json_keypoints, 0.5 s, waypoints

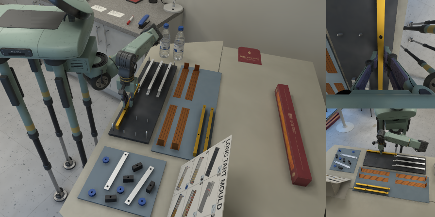R 399 -159 69, 0 0 -100, -97 26 0, 14. Base. Camera 509 -1084 933, 5 72 -69, 100 -1 5
{"arm": {"points": [399.1, -159.7, 188.9, 415.5, -163.6, 69.0, 383.2, -155.0, 68.9]}, "base": [0.0, 0.0, 0.000]}

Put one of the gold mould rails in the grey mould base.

{"arm": {"points": [399.6, -159.4, 177.1, 409.5, -161.7, 57.1, 390.1, -156.5, 57.1]}}
